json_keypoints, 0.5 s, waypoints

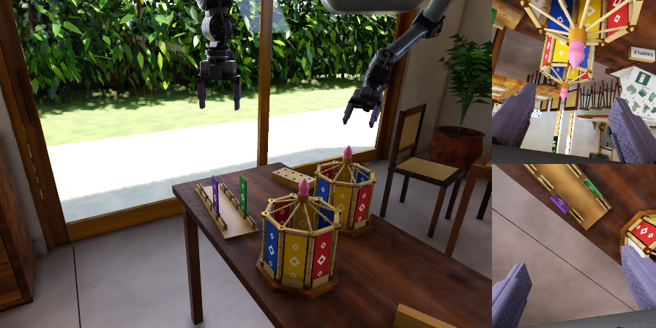R 310 -435 417, 0 0 -100, 0 100 0, 94. L 123 -6 344, 71 -32 -62, 43 90 3, 76. Base. Camera 1191 -200 600, -91 -16 -38, -18 98 1
{"right": {"points": [310.4, -435.1, 537.5, 310.4, -491.8, 417.4, 310.3, -377.8, 417.6]}, "left": {"points": [37.4, 32.6, 419.1, 143.7, 37.6, 345.6, 102.1, -49.3, 342.7]}, "base": [0.0, 0.0, 0.000]}

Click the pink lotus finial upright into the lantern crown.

{"right": {"points": [310.5, -435.2, 537.6, 310.6, -492.1, 417.6, 310.5, -378.1, 417.6]}, "left": {"points": [23.7, 37.5, 448.0, 134.2, 50.7, 375.4, 85.2, -52.2, 371.7]}, "base": [0.0, -0.1, 0.000]}
